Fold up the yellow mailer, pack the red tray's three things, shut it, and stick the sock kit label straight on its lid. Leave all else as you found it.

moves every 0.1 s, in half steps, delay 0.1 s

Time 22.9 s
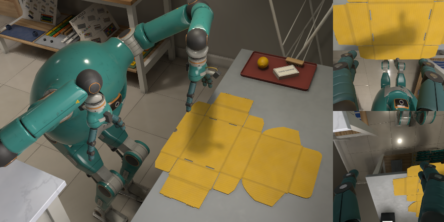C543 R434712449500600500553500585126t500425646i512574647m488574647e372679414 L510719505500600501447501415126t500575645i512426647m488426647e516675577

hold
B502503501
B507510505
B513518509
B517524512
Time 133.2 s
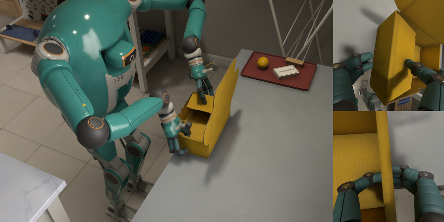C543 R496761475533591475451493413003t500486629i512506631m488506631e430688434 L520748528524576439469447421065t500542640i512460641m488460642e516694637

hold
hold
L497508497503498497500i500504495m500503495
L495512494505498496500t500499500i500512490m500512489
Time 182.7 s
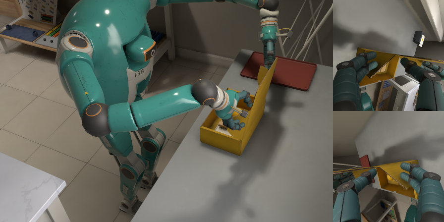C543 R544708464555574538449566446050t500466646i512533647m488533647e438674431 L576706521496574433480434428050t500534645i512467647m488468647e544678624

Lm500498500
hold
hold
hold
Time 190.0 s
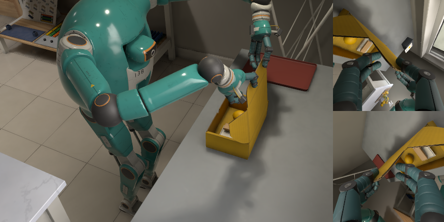C543 R548695478553572545427566480035t500471646i512523646m488523647e445668435 L564693511493572431525435429029t500524645i512478646m488478646e545670619

R483514517470464486500t500521493i500487496m500487496 L478514505505536468500t500485495i500511497m500511497
R482522512470464489500t500529487i500478492m500479492e496496498 L479520507505536468500t500485494i500513496m500512496
R484528508470466489500t500524489m500484493 L482526507507534468500t500488495i500514495
R487530503470466489500t500518493i500477492m500490497 L488530507509532470500t500492498i500513497m500505499
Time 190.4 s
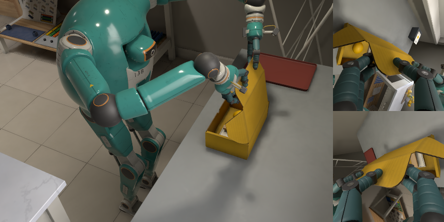C543 R544698481550576542445565447017t500482643i512521646m488511643e445668434 L559696512494576435488435425017t500516643i512478646m488487644e545671619

R489532499468468490500t500510497i500482495m500500501 L496530508509532470500t500497501i500510498m500500501
R491534495466468494500t500508499i500486497m500502502 L504530507510530468500t500500501i500508498m500497502
R492536494466468497500t500508499i500489498m500503502 L509532508511526470500i500507498m500496501
R497526497474478500500t500509498i500491498m500501501 L508522504509518480500t500498500i500506499m500498501
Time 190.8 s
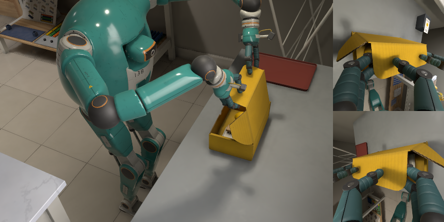C543 R542704481549579537464557426018t500480644i512519646m488510643e443669434 L558703514497580440458445428019t500518644i512478647m488486645e545672620

Rt500509497i500493498 Lt500498500i500503499m500499500
Rt500507498i500495499m500498499 Lt500499500i500502500m500499500
Rt500506499i500496499m500498499 L500500500i500501500
R500498500495500504500t500504499i500497499m500498499 L500498500503498500500t500499500
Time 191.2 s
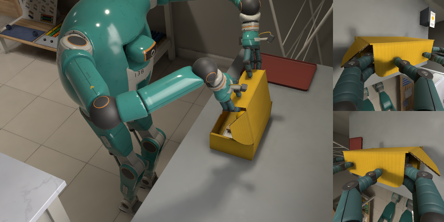C543 R541707480547581534472551419023t500478645i512519646m488516646e444670434 L559705514500582443449451430022t500519645i512479647m488482646e545672619

R503488503505508506500t500501500i500498500m500499500 L499488496500490510500t500500501i500501500
R505476506516516510500t500499500i500499500m500499500 L499476493497482521500t500501500i500500499
R508472506523522512500t500497500i500501499m500501500 L500470490493478526500t500503500i500499499m500498500
R509472505523526509500t500496500i500501499m500503500 L502470490492476525500t500504500i500499499m500497500
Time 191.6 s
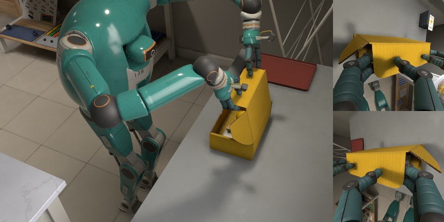C543 R542704480546581537465555424024t500478645i512522647m488517646e445669434 L559703514497582442458447427023t500519645i512476648m488482646e545671619

R509478492514520501500t500495500i500503499m500505500 L512476498491480515500t500505500i500498500m500495500
R508482478504510492500t500486500i500512500m500516500 L522482508492490499500t500512500i500490499m500487500
R504490461490500482500t500476500i500520501m500523501 L535490518492502481500t500519500i500482499m500480500
R504496448480492475500t500474499i500519500m500521500 L546496527490508469500t500519501i500483500m500480501
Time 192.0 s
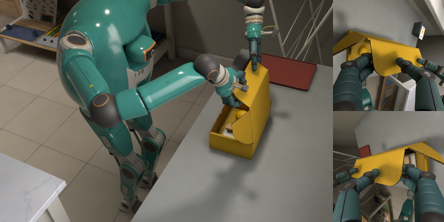C543 R544699479550577539455562436037t500470645i512525646m488523646e444668434 L561698513497577437474438426035t500526645i512472647m488476646e545671620

R503496443484496474500t500482499i500512500m500513500 L550496532487502472500i500490500
R502492449495504478500t500497500 L544492531483496483500t500506500
R500492469501504486500t500506501 L525494518489496493500
Rt500508501
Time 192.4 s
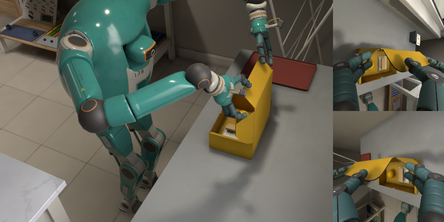C543 R545698467563570533467562429079t500447644i512543646m488543646e436670430 L571696519510570429461437433070t500544646i512457647m488457647e543672629

L503500500
hold
R500500500
Rt500501500
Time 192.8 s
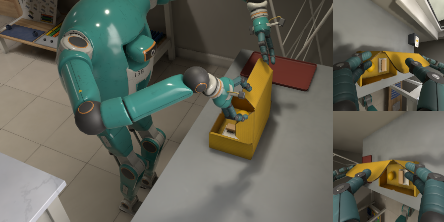C543 R545697466565569533468564430072t500454645i512543646m488543646e435670430 L573696520511569429461437433072t500545646i512456647m488456647e543673630

R503502495501502502500 L506502501498498501500
R513504487504504502500 L517504502497496505500
R519504482507504502500 L525504502496496508500
R520502481508502501500 L527504504496496508500
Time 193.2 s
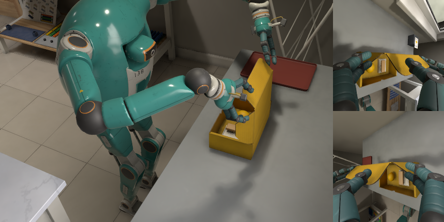C543 R546698464565569533466565432072t500455645i512543646m488543646e435671430 L575696520510568428464435433072t500545646i512456647m488456647e543673630

R513506481510502500500 L522506505495496507500
R506514485510504500500 L516512507494494508500
R500518490511504501500 L508518509495496509500
R495518497511504501500 L496522508495498509500
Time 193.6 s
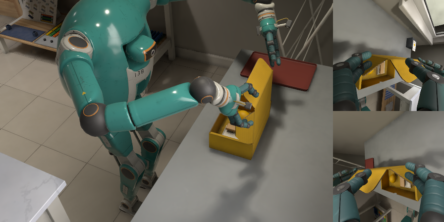C543 R549700460565566537464570438072t500455645i512543646m488543646e437673431 L579698521509566425471430435072t500545646i512456647m488456647e543675630

R491522505511502501500 L491522505495498509500
R490520510508500501500 L486520501495498509500
R493518516508500501500 L482516497496500508500
R494512521508500501500 L481512492496502508500
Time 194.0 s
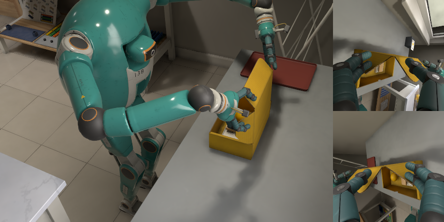C543 R547704462565564541463574444072t500455645i512543646m488543646e435677431 L577702522505564423476426437072t500545646i512456647m488456647e542679633

R495510525508498501500 L480508488495502507500
R499506527508498501500 L477506485497502505500
R502504527508498504500 L478504482498502507500
R504502527508496504500 L479502481498504510500m500501499
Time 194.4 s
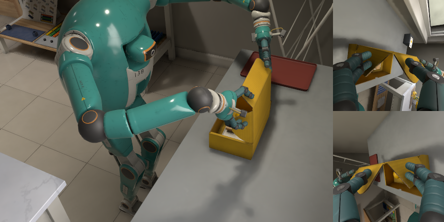C543 R546706467564562546463577448072t500455645i512543646m488544646e435679431 L572704520501562421479423439072t500545646i512456647m488455647e542681632

R506504526509496505500 L483504480499504511500
R509506524511496507500 L486506480500504513500
R504508520509494508500 L484506484502506512500m500503500
R494510518504492505500m500498501 L482510497499508506500
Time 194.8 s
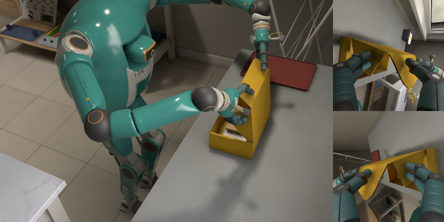C543 R547706473560561552461579452072t500455645i512543646m488545646e438680432 L569705516493562422484422440073t500545646i512456647m488454646e542683629

R484510516501494502500 L478512505498508501500
R480512517502494499500 L477512506500506500500m500504501
R480512517500492497500 L477510506500506500500
R481514515499492498500m500497500 L478512508499506498500
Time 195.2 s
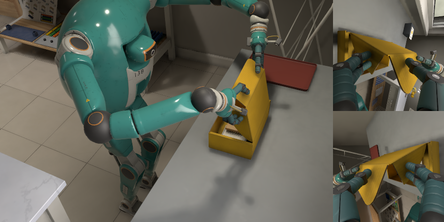C543 R544709476556561555463579451073t500455645i512544646m488545647e438682432 L564707517488562422481422441072t500545646i512456647m488455646e542684629

R486512511 L482510507499506498500
R492506506500498500500m500497500 L491504502m500503500
Rm500497500
R500502503
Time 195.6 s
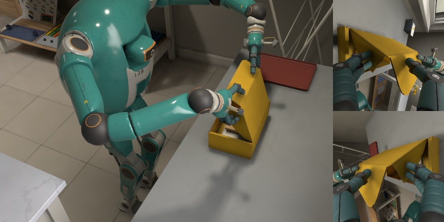C543 R541710477555561557464579449073t500454645i512544646m488545647e436683432 L561709518486562423479422441072t500545646i512456647m488456647e541685631

Rm500496500
R494506505500496500500 L494504502
R485512510499492498500t500502501 L484510506499504498500
R479518515496490498500i500499501 L476514509500506497500
R476518515496490498500t500502500m500497499 L473514512500508497500e496500517
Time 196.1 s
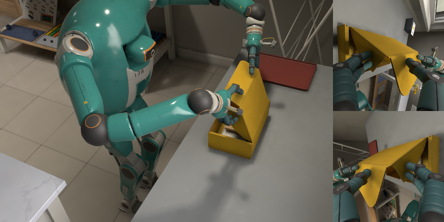C543 R540711478554561558466579448073t500454645i512544646m488544647e435683432 L559710518485562423478422442072t500545646i512456647m488456647e541686632

R477520513496490498500t500502500 L475516510500508497500
R477522513496490498500 L476518509499508496500
R479524512496490498500m500499500 L478520511499508496500
R479526512496490498500t500503500i500498500 L478520511499510496500i500502500
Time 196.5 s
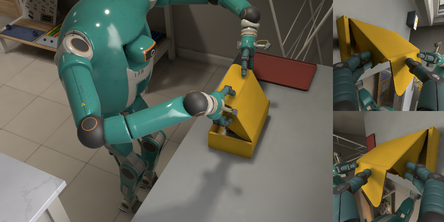C543 R535715481550562560471577444072t500454646i512545647m488542646e432685431 L554714521483562424472423443072t500545646i512455647m488456647e540686635

R480526511496490498500 L481522508499510496500
R482526510496490498500m500500501e490504498 L482524510499510496500m500501500
R482528507495490497500 L482526510501510494500
R484530506495490497500i500497499m500501500 L485528510501510494500
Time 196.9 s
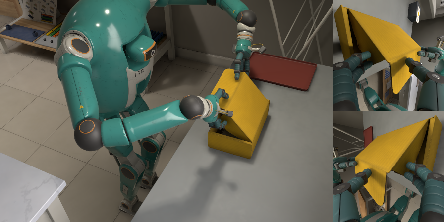C543 R531719483548563561477576440072t500455646i512545647m488542646e429687431 L550718523480563425466424445072t500545646i512455646m488457647e539689637

R485530504495490497500m500501500 L486528509501508494500i500502500
R485530504495490497500 L486528509501508494500
R488522505496494498500 L489522506499508496500
R494512502i500497500
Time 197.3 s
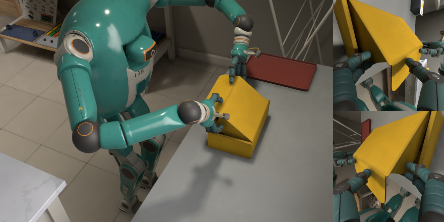C543 R527726484545564563485574435073t500454646i512544646m488543647e427689431 L546725525477564427458426448072t500545646i512456646m488457647e537691639

Lm500499500
Rt500504499 Li500503501
hold
R498492494500504510500
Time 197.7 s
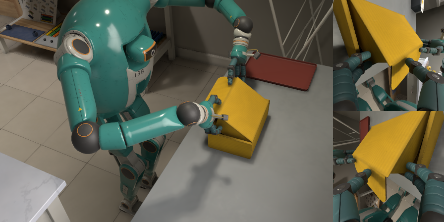C543 R526727485544564562485574434072t500454646i512544646m488543647e427690431 L546726526477564427456426449072t500545646i512455647m488456647e537692639

R492478484503516526500
R492462481506526539500 Li500503500
R494454487507530546500t500499501i500499501
R501450494507534549500t500498501i500501501
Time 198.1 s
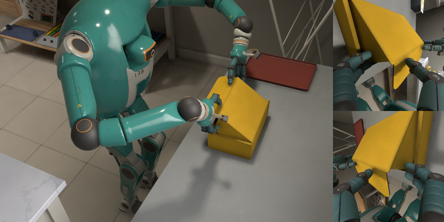C543 R525723482539570560466571439068t500458645i512542646m488543647e429684430 L546725526477564427456426449072t500546645i512457647m488456647e537692639

R507450502508536550500t500497501
R511456514508538550500i500501500 Lt500499500
R515466524506538552500t500499500 Li500501499
R516478536505540550500 Li500500499
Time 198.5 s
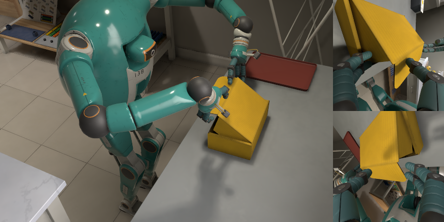C543 R525713482525579555427553457071t500455646i512543647m488543647e438674431 L546726526477564427456426449072t500546645i512457647m488456647e537692639

R520490543505540547500 Lt500498500
R520502546504540546500
R520512546504538546500
R517522543505534540500
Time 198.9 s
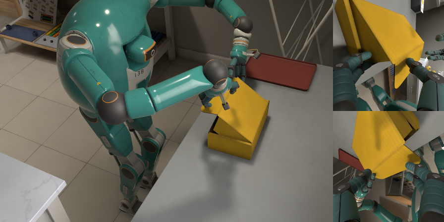C543 R529710491511584553404522484072t500455646i512543647m488543647e451668438 L546726526477564427456426449072t500546645i512457646m488456647e537692639

R515528537504530533500 Li500500501
R511530532502526527500
R511532532500524526500 Lt500497500
R509524524501518520500 L505492506506500498500
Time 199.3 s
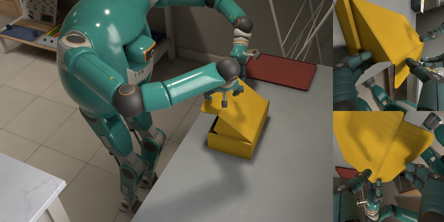C543 R532716500500584554400495507072t500455646i512544647m488543647e460669444 L546726526477564427456426449073t500546645i512456647m488456647e537692639

R505510512 L514476517515502496500
L530466509521504493500t500499500
L552470488524502491500t500501500
L566482467524500488500
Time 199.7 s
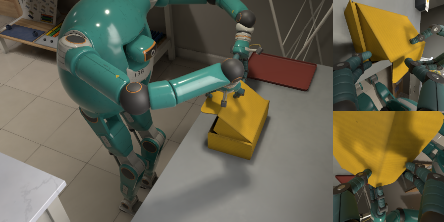C543 R533719503496584554402486515072t500455646i512544647m488543647e463670447 L549721528478571433453432443070t500543645i512456647m488456647e539687637

L569496451523498487500
L561508439521498485500t500501500
L549516431521498485500
L538524427520496486500
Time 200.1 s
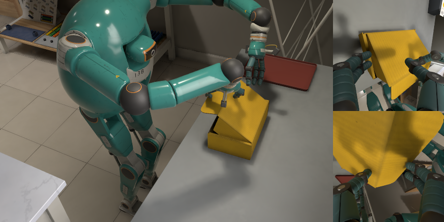C543 R533719503496584554402486515072t500455646i512544647m488543647e463670447 L564720518485583447448447433071t500544645i512456647m488456647e544681618

Ri500500499 L530530423520496486500
L522536423520496486500
L513540425520496486500
L504540432517498486500
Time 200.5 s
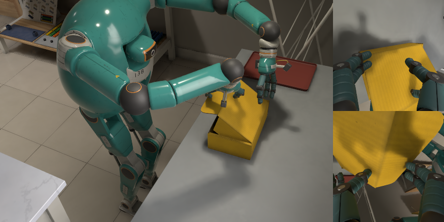C543 R533719503497584554402486515072t500455646i512544646m488543647e463670447 L571727502494591460446463424071t500545645i512456647m488456647e543678593

L497538446514498489500
L494538458514498491500
Ri500500501 L491538464513498494500
L487540472515500496500
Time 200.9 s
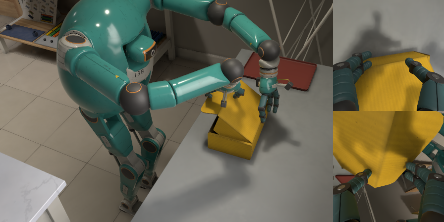C543 R533719503497584554402486515072t500455646i512544646m488543647e463670447 L571736490502596472445477420071t500545645i512456647m488456647e535677573

L483544483517500496500
L485536491516500497500
hold
Ri500499500
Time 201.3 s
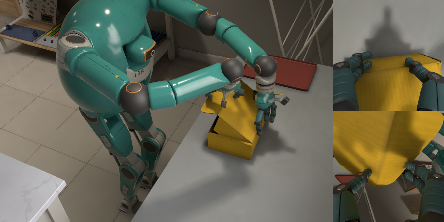C543 R533719503497584554402486515072t500455646i512544647m488543647e463670447 L568744486504598483444488418071t500545645i512456647m488456647e525679558

R500502500
L500502500
hold
hold
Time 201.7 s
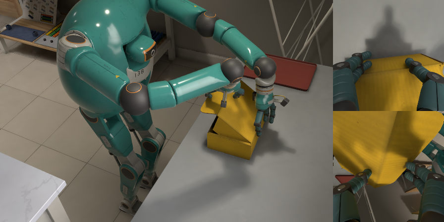C543 R533719503497584554402486515072t500455646i512545647m488543647e463670447 L568745486504599484444489418072t500545645i512456647m488456647e524679557

R503510495500502487500
R504520489501506476500
R504522486501508473500i500498500
R507522486500506474500e464508475
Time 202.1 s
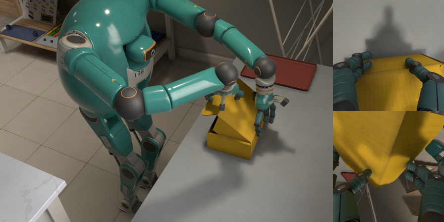C543 R533722502508583555402497518072t500455646i512545647m488543647e460672444 L568745486504599484444489418072t500545645i512456647m488456647e524679557

R511522488499506477500i500497500 Lt500501500
R511522488499506480500
R511524488499504483500
R513520487497504484500i500495500
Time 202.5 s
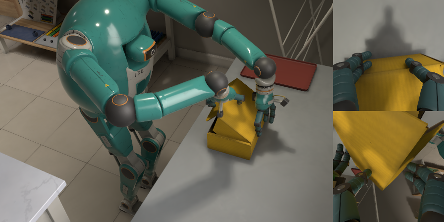C543 R536726500522581554403512522073t500455646i512546647m488543647e453674440 L568745486504599484444489418072t500545645i512456647m488456647e523679556

R515520487495502488500
R517522489494502492500i500494500
R512526493492500499500
R506526498490500503500i500494500
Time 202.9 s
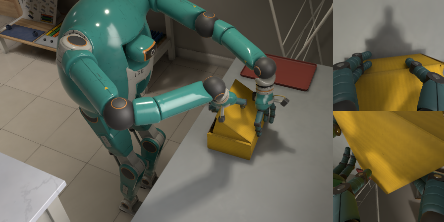C543 R539730498530581550405520524073t500455646i512546646m488543647e452677439 L568745486504599484445489418072t500545645i512456647m488456647e523679556

R501524504491498508500i500493500
R498524507492498509500 Lt500500501
R497518505
R500510503498500504500t500503500i500496500m500498500
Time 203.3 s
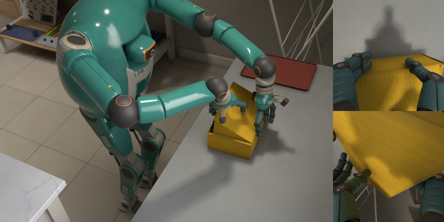C543 R539735498526585546404518522074t500454645i512546647m488543647e455677441 L568745486504599484444489418072t500545646i512456647m488456647e523679556

Rt500506500i500494500m500495500 Lt500500499
Ri500494500 Lt500500499
R498508501t500504500i500495500m500498500
R494510502t500501500i500498500m500501500
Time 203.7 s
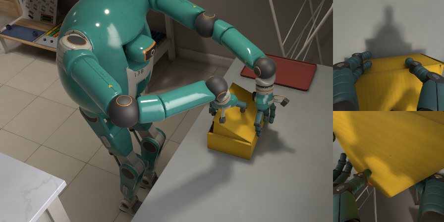C543 R539735498527585545404518522072t500455645i512547647m488541647e455676441 L568745486504599484445489418072t500545645i512456647m488456647e523679556

R493512504t500498500i500501500m500503500
R490512503t500498500i500502500m500504500
R490512503t500497500i500502500m500505500
R490514503t500497500i500503500m500505500
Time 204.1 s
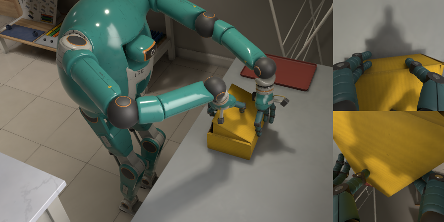C543 R537736499527585545404518522079t500451645i512550647m488544647e454677440 L568745486504599484444489418072t500545645i512456647m488456647e523679556

R488512505t500489501i500511500m500514500
R487512503t500486501i500512500m500514500
R490512503t500487500i500507500
R494514502t500492499
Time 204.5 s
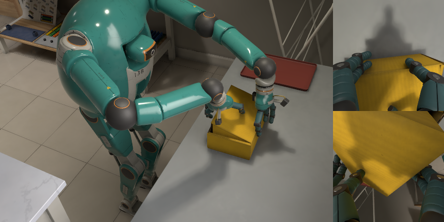C543 R535737499526585545404518522100t500440645i512559647m488555647e453677440 L568745486504599484444489418072t500545645i512456647m488456647e523679556

R498516501i500499500
R498514501 Lt500500501
Rt500502501
Rt500504502
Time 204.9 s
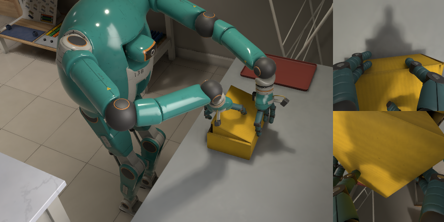C543 R535739499527585545404519522112t500431644i512560647m488560647e452678440 L568745486504599484444489418072t500545645i512456647m488456647e523679556

Rt500506502
Rt500508502
R497514500t500509502
R497520500t500509502
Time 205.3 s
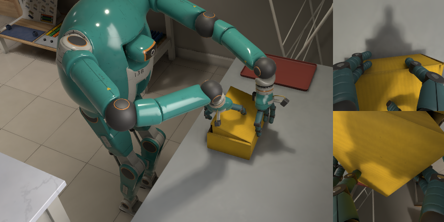C543 R535739499527585545404519522110t500433644i512560647m488560647e452678440 L568745486504599484444489418072t500545646i512456647m488456647e523679556

R496524501t500509502 Lt500500499
R496524501t500509502
R496524501t500509502
R496522501t500509502
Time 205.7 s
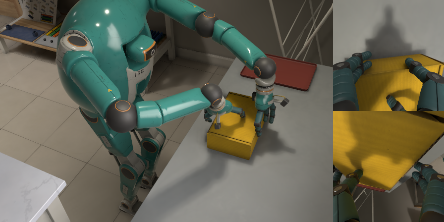C543 R535743499527585545404519522107t500436645i512560647m488560647e453680440 L568745486504599484444489418072t500545645i512456647m488456647e523679556

R494520499t500509501
Rt500510501
Rt500511501
hold
R493512501t500511501i500496500m500497500 L502496499t500496500i500504500m500504500
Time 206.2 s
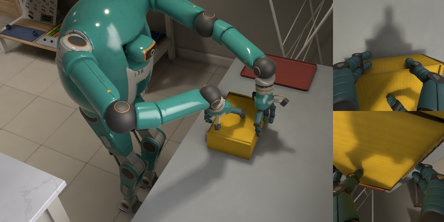C543 R535744499529584545405521522106t500436645i512560647m488560647e452681440 L568745486504599484444489418072t500545645i512456647m488456647e523679556

R493488501t500516501i500489500m500489500 L502480499t500488500i500512500m500512500
R496460498t500515501i500489500 L503462500t500488500m500512500
R500436487509508508500i500489500m500489500 L504452505t500488500i500512500m500512500
R504430471519520508500t500503500i500488500m500489500 L502454506t500488500i500512500m500512500
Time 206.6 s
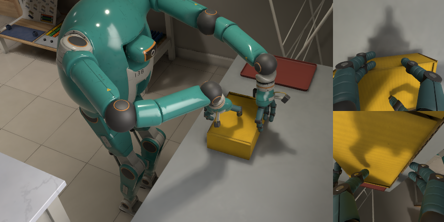C543 R535738499526585546404518523083t500450646i512550647m488550647e452679439 L568739486504599484444489418051t500534645i512466647m488466647e525677558

R506448441533536509500t500503500i500488500m500489500 L501454507t500492500i500508500m500508500
R505468418545548510500t500505500i500488500m500489500 L500456510t500488497i500510497m500510498
R506486404549554509500t500508500i500488500m500488500 L499458514498500501500t500498500i500504500m500503500
R507498401549556509500t500509500i500488500m500488500 L494458515498498504500t500494499i500506499m500505499
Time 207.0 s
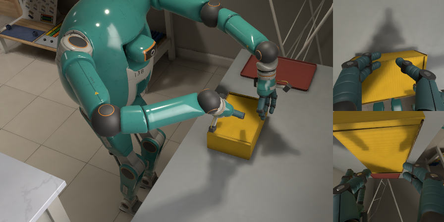C543 R536727484537573558415501552066t500454646i512536647m488537647e443678434 L568729488504599484444489418027t500522644i512478646m488478646e529672562

R505508402548556507500t500509500i500489500m500488500 L490464513495496509500t500485495i500513496m500512496
R503512399549556506500t500512500i500494500m500494500 L485474507492496512500t500497500i500503500m500503500
R499516398548556505500t500512500i500496500m500496500 L478484502488494517500t500505502i500496501m500497501
R497518396548556505500t500502500 L473490499487492521500m500494503
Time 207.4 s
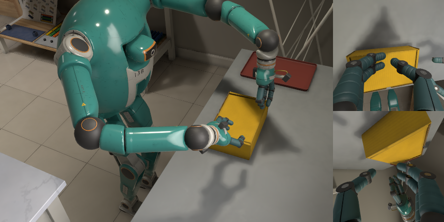C543 R537728462559553561445471578042t500467646i512525647m488526647e430685431 L566722490498598479447481417013t500514643i512485645m488484645e534669569

R496518394548554505500t500507498i500493498m500492498 L471496496483490524500i500495501
R494520396549554503500t500504500i500500499m500499500 L469502494483490524500
R492520395549556503500t500508499i500496499m500495499 L482502497490494516500
R488522394548556502500t500513496i500492498m500492497
